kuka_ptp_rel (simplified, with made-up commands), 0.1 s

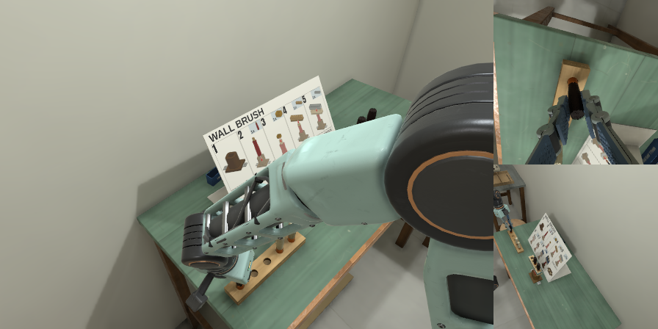R joints -6 16 11 127 -36 39 106, 433 23 88, 17 -29 -94, 87 50 0, 20. Torso joints 275. Base. Camera 139 224 751, 56 -47 -69, -68 -73 -5

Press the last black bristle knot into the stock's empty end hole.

PTP_REL {A1 0.23, A2 -0.68, A3 0.23, A4 -0.14, A5 0.68, A6 0.63, A7 -0.80}
GRIP(9.5)
